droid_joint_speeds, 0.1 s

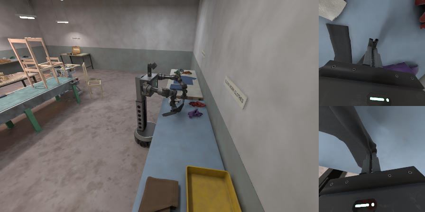R joints 97 25 -112 108 -70 0 131, 486 -181 111, 0 0 -100, 65 -76 0, 4. L joints 96 6 -116 69 -68 14 69, 608 114 112, 0 0 -100, 100 9 1, 4. Torso joints 760. Base. Camera 811 -1887 1180, -26 82 -50, 95 31 2

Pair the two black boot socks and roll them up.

[0.01, 0.20, -0.01, 0.31, -0.02, -0.10, 0.04, 0.98, -0.01, 0.03, 0.16, 0.39, -0.08, -0.18, 0.39, 1.00, 0.000, 0.000, 0.000, 0.00]
